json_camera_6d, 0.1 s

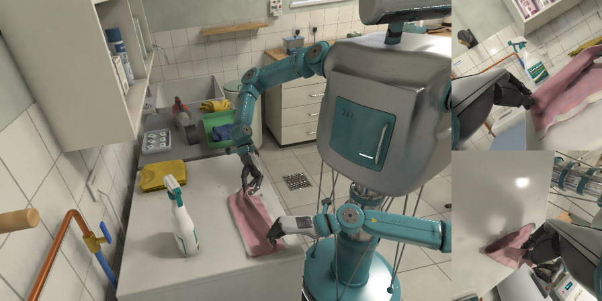R 73 148 986, -36 82 -45, 87 47 16, 0, tips 7 45 122, 20 41 122, 5 53 128. L 138 257 801, -50 63 60, 87 33 38, 0, tips 18 -46 125, 23 -54 127, 5 -40 122. Base. Camera 1555, -10 -84 -53
{"right": {"position": [0.073, 0.148, 0.986], "rotation": [-0.339, 0.335, 0.879, 0.869, 0.471, 0.155], "gripper": 0.000, "thumb": [0.007, 0.045, 0.122], "index": [0.020, 0.041, 0.122], "middle": [0.005, 0.053, 0.128]}, "left": {"position": [0.138, 0.257, 0.801], "rotation": [-0.043, -0.704, 0.709, 0.866, 0.328, 0.378], "gripper": 0.000, "thumb": [0.018, -0.046, 0.125], "index": [0.023, -0.054, 0.127], "middle": [0.005, -0.040, 0.122]}, "base": [0.000, 0.000, 0.000]}

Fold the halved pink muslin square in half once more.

{"right": {"position": [0.074, 0.148, 0.986], "rotation": [-0.342, 0.333, 0.879, 0.867, 0.473, 0.158], "gripper": 0.000, "thumb": [0.019, 0.072, 0.108], "index": [0.018, 0.026, 0.113], "middle": [0.005, 0.035, 0.118]}, "left": {"position": [0.139, 0.258, 0.803], "rotation": [-0.044, -0.703, 0.710, 0.864, 0.330, 0.380], "gripper": 0.000, "thumb": [0.020, -0.079, 0.108], "index": [0.018, -0.027, 0.114], "middle": [0.005, -0.037, 0.119]}, "base": [0.000, 0.000, 0.000]}
